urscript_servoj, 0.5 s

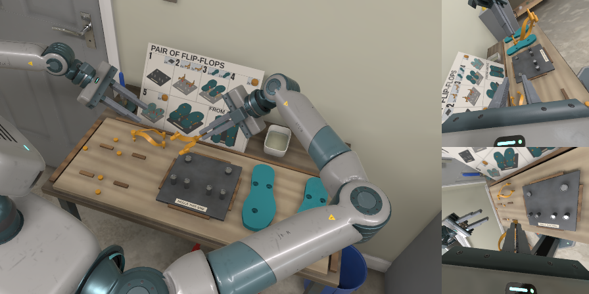R joints 97 44 -88 95 -49 71 -120, 586 -101 244, -19 66 -73, -28 -75 -60, 5. L joints 102 59 -99 122 -76 35 -37, 577 113 231, 28 -74 -61, -94 -7 -35, 36. Torso joints 640. Base. Camera -87 -398 978, 64 24 -73, 43 -90 9
servoj([1.6899, 0.7674, -1.5367, 1.6660, -0.8510, 1.2472, -2.0973]) # right
rq_move(246) # right
servoj([1.7809, 1.0215, -1.7354, 2.1293, -1.3244, 0.6184, -0.6411]) # left
rq_move(184) # left
set_torso([0.640])
set_base([0.000, 0.000, 0.0000])

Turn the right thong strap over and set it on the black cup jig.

servoj([1.7699, 0.6464, -1.6474, 1.6012, -1.1002, 1.4138, -2.1786]) # right
rq_move(255) # right
servoj([1.8781, 0.8954, -1.8613, 2.0623, -1.4808, 0.8622, -0.2605]) # left
set_torso([0.645])
set_base([0.000, 0.000, -0.0003])
